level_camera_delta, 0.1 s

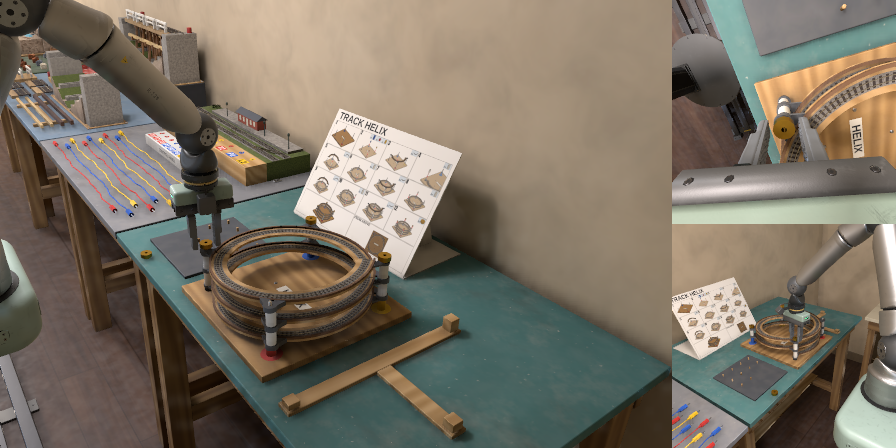R -244 563 1039, 0 100 -1, 90 0 43, 34. Base. Camera 691, 1 45 89, 100 -3 0

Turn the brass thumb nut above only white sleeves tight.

R500500500500447500500 B500500500
